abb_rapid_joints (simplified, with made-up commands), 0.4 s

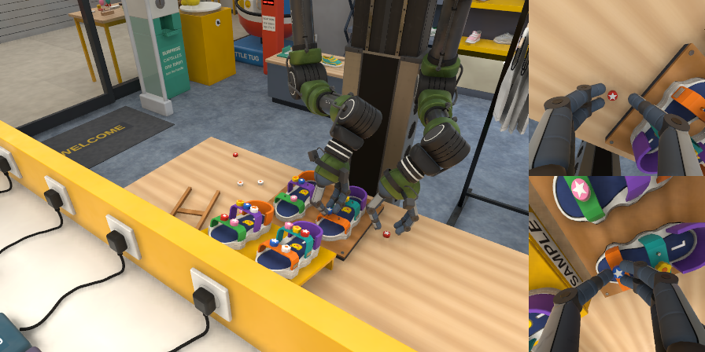R joints -51 12 92 -37 -88 -115, 434 111 80, 0 0 -100, -95 31 0, 8, tips 0 -13 144, 12 12 146, -12 11 146. L joints 21 -21 118 43 -85 99, 374 243 47, 11 -2 -99, 51 -86 7, 32, tips 0 25 145, 12 -24 147, -12 -24 147. Torso joints 727. Base. Camera 1102 438 691, -64 -51 -57, -60 80 -3
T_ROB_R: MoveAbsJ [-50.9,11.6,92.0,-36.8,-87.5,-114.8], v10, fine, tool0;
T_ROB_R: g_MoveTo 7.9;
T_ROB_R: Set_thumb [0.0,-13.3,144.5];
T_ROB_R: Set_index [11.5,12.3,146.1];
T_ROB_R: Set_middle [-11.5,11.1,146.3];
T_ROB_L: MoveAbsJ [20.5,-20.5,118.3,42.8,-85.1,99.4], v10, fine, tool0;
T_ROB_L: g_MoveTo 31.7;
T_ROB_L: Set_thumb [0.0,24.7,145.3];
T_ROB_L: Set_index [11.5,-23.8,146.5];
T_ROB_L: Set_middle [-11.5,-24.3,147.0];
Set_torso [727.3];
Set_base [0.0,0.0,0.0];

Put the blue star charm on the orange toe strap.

T_ROB_R: g_MoveTo 0.0;
T_ROB_R: Set_thumb [0.0,-6.1,141.4];
T_ROB_R: Set_index [11.5,6.5,144.1];
T_ROB_R: Set_middle [-11.5,4.6,143.6];
T_ROB_L: MoveAbsJ [16.2,-21.7,118.0,35.1,-76.7,116.7], v80, fine, tool0;
T_ROB_L: g_MoveTo 32.1;
T_ROB_L: Set_thumb [0.0,24.8,145.3];
T_ROB_L: Set_index [11.5,-23.9,146.5];
T_ROB_L: Set_middle [-11.5,-24.4,146.9];
Set_base [-0.1,-0.2,0.0];
